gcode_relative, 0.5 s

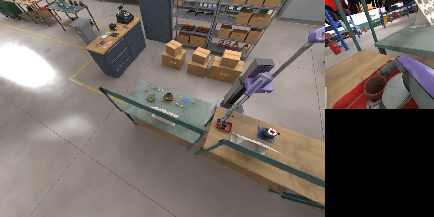R 720 -463 42, 79 21 -57, 26 -97 0, 62, tips 15 9 123, 24 85 123, 6 86 123, -9 29 72, -18 31 64. Base. Camera 1362 -1116 1626, -45 -16 -88, -17 98 -9

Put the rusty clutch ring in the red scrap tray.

G91 G1 X-11.1 Y-2.8 Z46.4 A0.0 B0.0 C0.0 S81.9
M100 (thumb) 0.0 -11.7 -0.2
M100 (index) 0.7 11.5 -2.1
M100 (middle) 0.0 11.3 -0.2
M100 (ring) 0.1 1.9 6.3
M100 (little) -0.2 -0.5 4.5
